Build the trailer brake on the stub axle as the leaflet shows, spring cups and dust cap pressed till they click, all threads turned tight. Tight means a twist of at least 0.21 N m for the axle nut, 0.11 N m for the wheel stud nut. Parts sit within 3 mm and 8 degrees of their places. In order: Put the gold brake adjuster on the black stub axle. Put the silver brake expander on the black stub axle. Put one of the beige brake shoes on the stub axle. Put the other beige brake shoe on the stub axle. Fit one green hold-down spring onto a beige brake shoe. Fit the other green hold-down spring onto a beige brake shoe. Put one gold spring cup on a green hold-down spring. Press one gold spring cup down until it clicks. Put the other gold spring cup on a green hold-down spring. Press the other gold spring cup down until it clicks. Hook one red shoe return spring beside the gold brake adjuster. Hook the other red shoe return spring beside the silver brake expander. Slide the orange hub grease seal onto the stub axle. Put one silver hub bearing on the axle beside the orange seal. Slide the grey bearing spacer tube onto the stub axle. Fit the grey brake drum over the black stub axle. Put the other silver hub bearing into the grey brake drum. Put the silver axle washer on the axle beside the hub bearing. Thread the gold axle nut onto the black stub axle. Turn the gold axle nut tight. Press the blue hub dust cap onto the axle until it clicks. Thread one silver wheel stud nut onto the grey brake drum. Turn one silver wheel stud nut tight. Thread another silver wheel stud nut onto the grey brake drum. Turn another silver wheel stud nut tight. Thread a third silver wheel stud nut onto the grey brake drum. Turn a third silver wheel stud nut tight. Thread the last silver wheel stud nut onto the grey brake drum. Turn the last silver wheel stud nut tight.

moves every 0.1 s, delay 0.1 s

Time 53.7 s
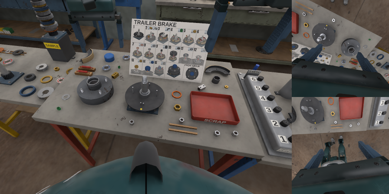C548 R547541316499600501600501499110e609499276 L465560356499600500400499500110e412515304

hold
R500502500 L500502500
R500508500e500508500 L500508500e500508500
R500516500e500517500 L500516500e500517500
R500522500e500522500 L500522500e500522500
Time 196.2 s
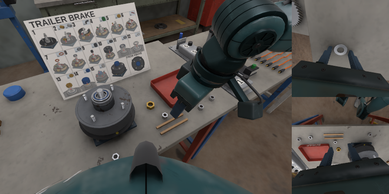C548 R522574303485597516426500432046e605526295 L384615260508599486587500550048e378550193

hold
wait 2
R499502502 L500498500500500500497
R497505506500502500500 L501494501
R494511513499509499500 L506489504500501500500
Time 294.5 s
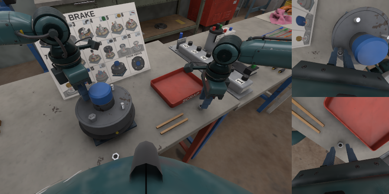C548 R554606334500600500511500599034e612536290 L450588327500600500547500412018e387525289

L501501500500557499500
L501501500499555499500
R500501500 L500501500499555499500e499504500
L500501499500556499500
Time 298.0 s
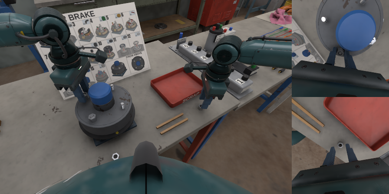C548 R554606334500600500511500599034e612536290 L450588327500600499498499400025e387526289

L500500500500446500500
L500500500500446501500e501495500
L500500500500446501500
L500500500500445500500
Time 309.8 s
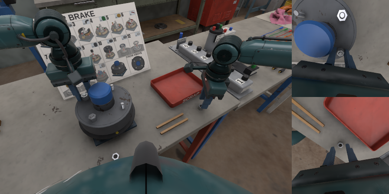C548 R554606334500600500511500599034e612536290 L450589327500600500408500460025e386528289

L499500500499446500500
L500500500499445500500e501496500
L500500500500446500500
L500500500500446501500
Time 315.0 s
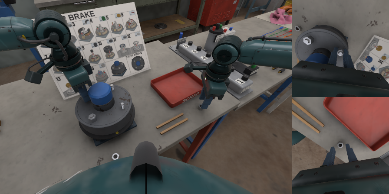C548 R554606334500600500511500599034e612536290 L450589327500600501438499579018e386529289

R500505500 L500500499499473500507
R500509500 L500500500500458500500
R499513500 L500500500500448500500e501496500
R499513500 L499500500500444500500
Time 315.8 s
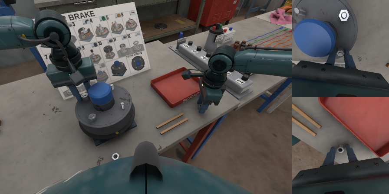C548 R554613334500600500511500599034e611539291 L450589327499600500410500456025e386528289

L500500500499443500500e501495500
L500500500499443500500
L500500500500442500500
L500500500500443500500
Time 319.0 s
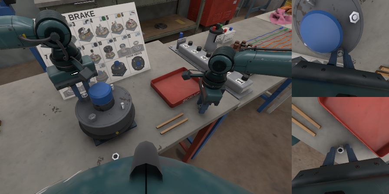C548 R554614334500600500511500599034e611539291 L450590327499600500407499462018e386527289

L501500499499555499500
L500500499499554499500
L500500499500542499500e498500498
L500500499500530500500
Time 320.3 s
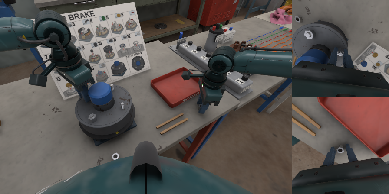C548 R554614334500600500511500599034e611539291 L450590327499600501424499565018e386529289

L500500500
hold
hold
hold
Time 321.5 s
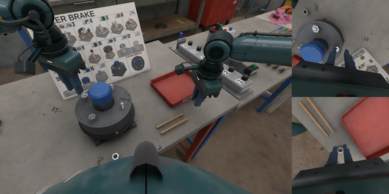C548 R543601332499600500478500598018e608535293 L445579326500600500407500538025e383526286

R460482490500456500500e473491518 L467503495500460500500
R461485491500455500500e475494516 L467508495500459500500
R462485491500456500500e474494515 L468510495500460500500
R463487491499456501500e472495514 L470511495500465500500
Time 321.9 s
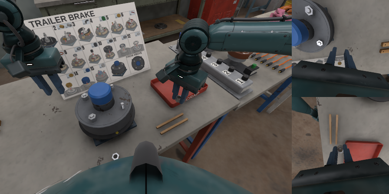C548 R526593328500600501422500562018e597530301 L430580324500600500402500478025e376527275

R463488491499455501500e471495513 L472511495500470500500
R462487491500456500500 L476510496499478500500
R461487491500457500500 L479508497500485500500
R460487491500457501500 L485506498500492501500
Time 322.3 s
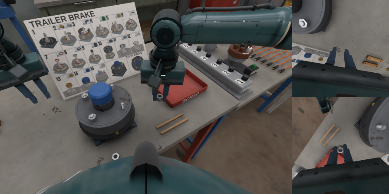C548 R509587324500600500400500499018e583528307 L418585322501600500419500441025e370531265

R460487490500459501500e464496508 L491503498
R461488490500463500500e463494506 L496501499500500500500
R463490491500470500500e465497504
R470493493500479501500e472498502 L500500500500500500500
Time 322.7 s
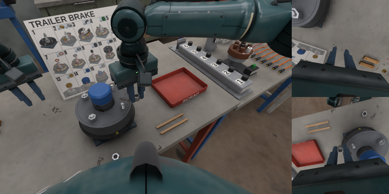C548 R491582320500600500417500443018e567526311 L415587321500600500422500437025e369533262

R476495494500486501500
R486500496500493501500
R494504499
hold
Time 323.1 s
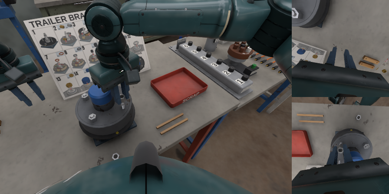C548 R483581318500600500429500429018e557526312 L415586321500600500422500437025e369533262

R500501500
hold
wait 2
R501501499
R501502498501500501500
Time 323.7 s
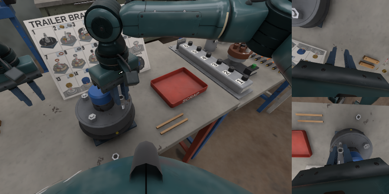C548 R482582318499600500429500430018e557527312 L415586321500600500422500437025e369533262

R500504499
R500506500
R500510500
R500512500
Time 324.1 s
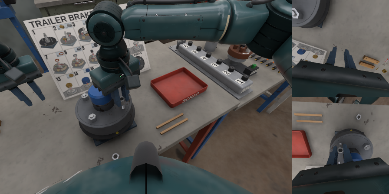C548 R483583317499600501429500430018e558527312 L415586321500600500422500437025e369533262

R500510500
R500508500
hold
hold
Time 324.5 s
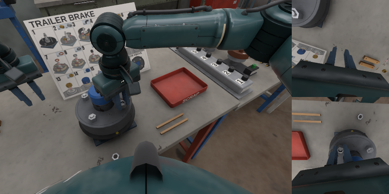C548 R482588317498600501429500430018e558530312 L415586321500600500422500437025e369533262

R500501500500513500500
R500501500500527499500e499495499
R500501500500541499500
R500501500500551499500
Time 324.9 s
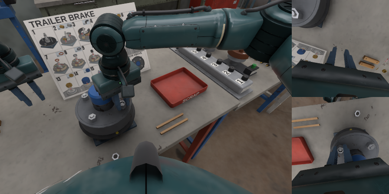C548 R482587317499600501416500445018e557529312 L415586321500600500422500437025e369533262

R500501500500556499500e498493499
R500501500500556499500
R500501500500556499500
R500501500500557499500e496494499
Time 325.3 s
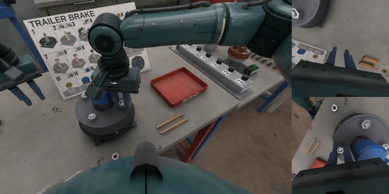C548 R482588317500600501403499523018e557527312 L415586322500600500422500437025e369533262

R500501500500557499500
R500501501500556499500
R500501501500556499500e497491498
R500501501500555499500
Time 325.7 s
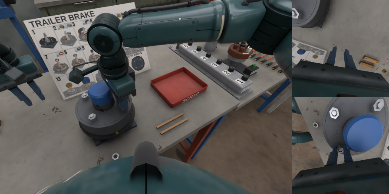C548 R482588318501600500464500593018e555523311 L415586321500600500422500437025e369533262

R500501501500556499500
R500501501500556499500e498492498
R500501501500556499500
R500501501500556499500
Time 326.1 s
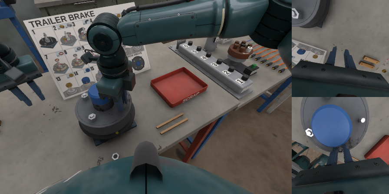C548 R482588318501600499538500593018e555521311 L415586321500600500422500437025e369533262

R500501501500557499500e498490497
R500501501500556499500
R500501501501557499500
R500501501501556500500e499490497
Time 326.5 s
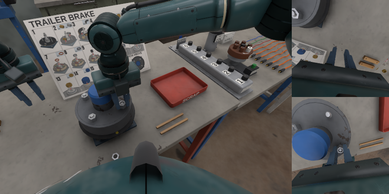C548 R482588318500600498595500532018e554517310 L415586321500600500422500437025e369533262

R500501501501555500500
R500501501501556500500e497487495
R500501501500557500500
R500501501500556499500e495485494
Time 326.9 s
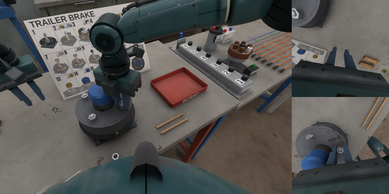C548 R482588318499600499586500449018e554512308 L415586321500600500422500437025e369533262

R500501501501557499500 L500500501
R500501501501552499500
R500501501501532500500
R500501501501511500500
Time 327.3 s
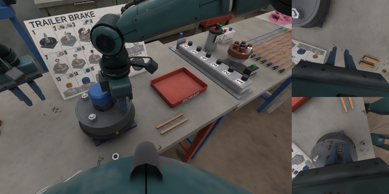C548 R483588318498600500514500401018e552506305 L415586322500600500422500437025e369533262

R500501501500502500500
hold
R500500500
hold
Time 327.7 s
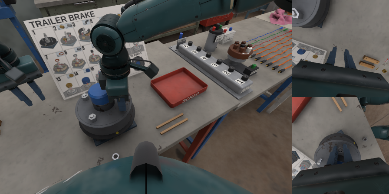C548 R483588318498600500510500400018e552506305 L415586322500600500422500437025e369533262

hold
hold
R500501501500487500510
R500501501500473500507
R499501501500460500500
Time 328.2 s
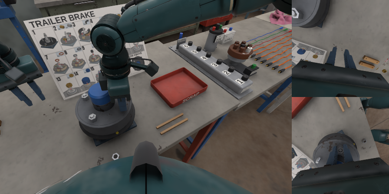C548 R483588318498600500524500403024e552507306 L415586322500600500422500437025e369533262

R500500500500451500500e502511505
R500500500500446500500
R500500500500445500500
R500500500500446500500e502511504
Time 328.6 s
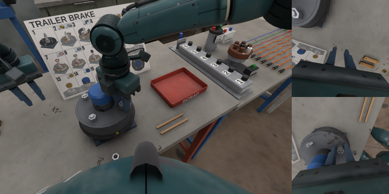C548 R483589318499600499583500445025e554512308 L415587322500600500422500437025e369533262

R500500500500445500500
R500500499499445500500e501510503
R500500500499445500500
R500500500500446500500
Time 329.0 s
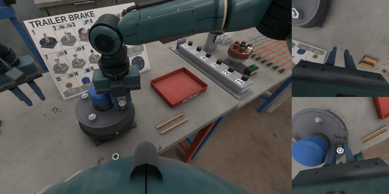C548 R483588318500600498597500525025e554517310 L415586322500600500422500437025e369533262

R500500500500445500500e501507502
R500500500500446500500
R500500500500446500500
R500501500499446500500e501505501
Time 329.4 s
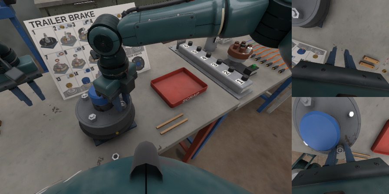C548 R483588318501600500546500589025e555521311 L415586322500600500422500437025e369533262

R500500500499446500500
R500500500500445500500
R500500500500446500500
R500500500500445501500e502505501
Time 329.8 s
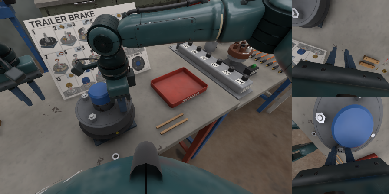C548 R482588318501600501466500594025e555524311 L415586322500600500422500437025e369533262

R500500500499445500500
R500500501500446500500
R500501500500445501500e502504501
R500500500500445500500
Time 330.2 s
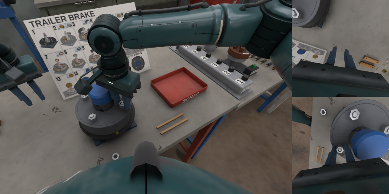C548 R482588318500600501407500538025e556527312 L415586322500600500422500437025e369533262

R500500500500446500500
R500500500499445500500e501506501
R500500500500449500500
R500500500500468501500
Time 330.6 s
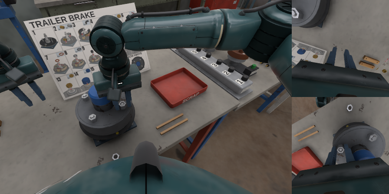C548 R483589318500600501410500457025e557530312 L415587322500600500422500437025e369533262

hold
R500500500500499500500
hold
R500500500500502500488
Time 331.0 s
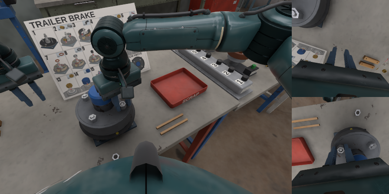C548 R482589318499600501419500441025e557531312 L415587322500600500422500437025e369533262

R500500500500513500500
R500500500500526500500e499494499
R501500501500539499500
R501500501500549499500
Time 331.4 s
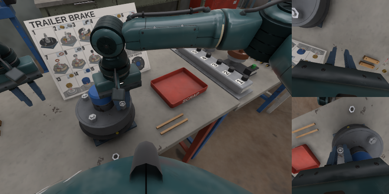C548 R482589318499600501406500466018e557529312 L415587322500600500422500437025e369532262

R501500501501553499500
R501500501501554499500e498493499
R501500501501555499500
R501500501501554499500e496494499
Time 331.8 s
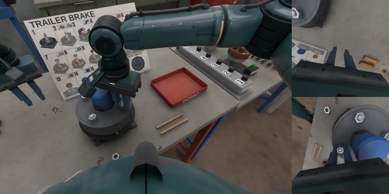C548 R482589318500600501411500545018e557527312 L415587322500600500422500437025e369533262

R500500501500554499500
R500500501500554499500e498491498
R500500501501554499500
R500500500501555499500
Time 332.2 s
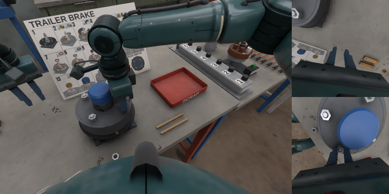C548 R482588318501600500473500596018e556525312 L415586322500600500422500437025e369533262

R500500500500555499500e499494499
R500500500500555500500
R500500501500554500500e499491498
R500500501500554500500
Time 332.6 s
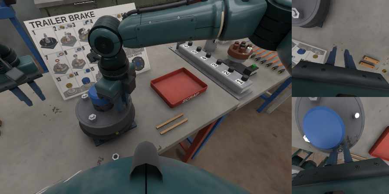C548 R483589318501600499553500585018e555522311 L415587322500600500422500437025e369533262

R500500501500554499500
R500500501500555499500e498490497
R500500501501555499500
R500500501501555499500
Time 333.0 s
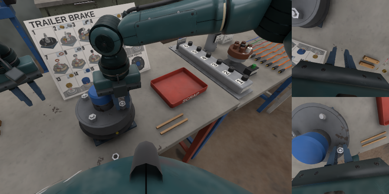C548 R482589318500600498598500518018e555518310 L415587322500600500422500437025e369533262

R500500501501554500500e498488496
R500500501501554500500
R500500501501555499500
R500500501501554499500e495485494
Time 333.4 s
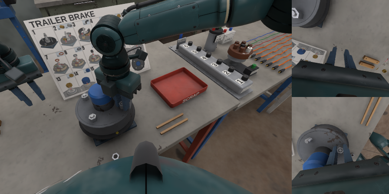C548 R482589318499600499580500439018e554514309 L415586322500600500422500437025e369533262

R500500501501554499500
R500500501500551499500
R500500501500531500500
hold
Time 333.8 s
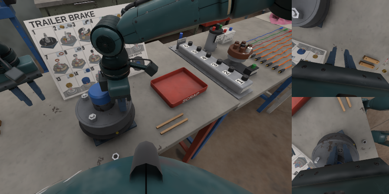C548 R482589318498600499516500401018e552508306 L415586322500600500422500437025e369533262

hold
R500500501500500500500
R500500501500498500510
R500500501500487500507e499500500
R500500500500474500500
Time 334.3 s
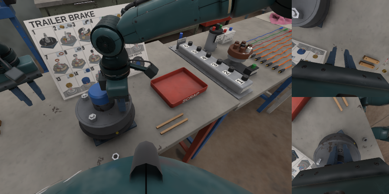C548 R482589318498600500513500401022e552508306 L415586322500600500422500437025e369533262

R500500499500461500500
R500500499500450500500
R500500500500446500500e503512505
R500500500500445500500
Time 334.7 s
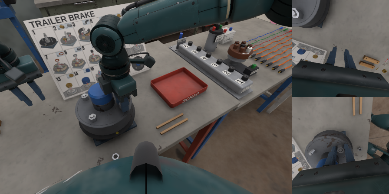C548 R482589318499600499564500423025e553512308 L415586322500600500422500437025e369533262

R500500500500445500500
R501500500500445500500e502510503
R500500500499446500500
R500500499499445500500e500510503
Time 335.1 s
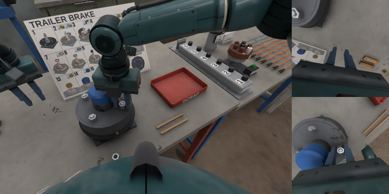C548 R483589318500600499600500496025e555517309 L415587322500600500422500437025e369533262

R500500500500446500500
R501500500500445500500e501507502
R500500500500446500500
R500501500500446500500e501508502
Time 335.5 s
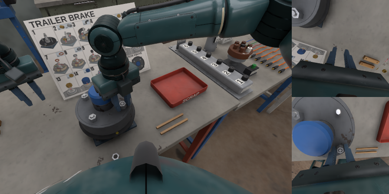C548 R483589318501600499570500571025e555521311 L415587322500600500422500437025e369533262

R500500500499445500500
R500500500499445500500e501505501
R500500500500445500500
R500500501500446501500
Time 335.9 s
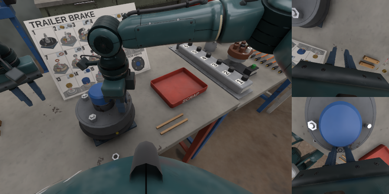C548 R483589318502600500494500600025e555524311 L415587322500600500422500437025e369533262

R500500501500446500500e502505501
R500500500500445500500
R500500500500444500500
R500501500499445500500e501503500
